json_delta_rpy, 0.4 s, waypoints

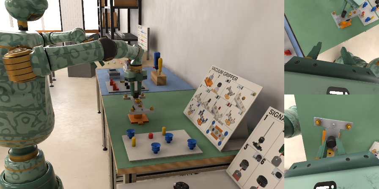R 570 27 124, 0 0 -100, 98 22 0, 27. L 424 258 238, 44 -46 -77, -72 -70 1, 64. Base. Camera 151 -1218 555, 32 89 -32, 94 -34 0

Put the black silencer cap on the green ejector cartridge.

{"right": {"position": {"x": 0.1, "y": 0.5, "z": -0.5}, "rotation": {"roll": 0.2, "pitch": 0.5, "yaw": 0.0}, "grip": 0.39}, "left": {"position": {"x": -0.1, "y": -1.1, "z": 0.5}, "rotation": {"roll": -0.1, "pitch": 0.1, "yaw": 0.1}}, "base": {"forward": -0.2, "left": -0.4, "turn_left": 0.0}}
